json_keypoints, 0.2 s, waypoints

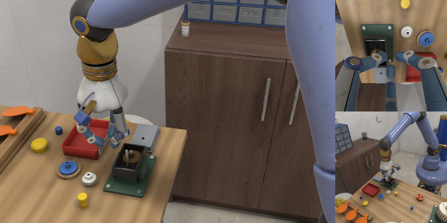R 500 -149 108, 1 1 -100, 92 -39 1, 18, tips 0 -17 147, 15 9 147, -16 9 147. Camera 188 353 600, 28 -75 -60, -94 -34 -1
{"arm": {"points": [499.0, -149.9, 227.7, 482.5, -141.7, 107.6, 517.8, -156.8, 107.9], "thumb": [0.0, -16.7, 146.9], "index": [14.6, 8.8, 146.7], "middle": [-15.5, 8.8, 147.0]}}

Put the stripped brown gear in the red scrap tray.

{"arm": {"points": [475.3, -172.0, 218.2, 458.7, -163.1, 98.1, 493.9, -178.2, 98.2], "index": [14.9, 8.8, 146.9], "middle": [-15.3, 8.5, 147.0]}}
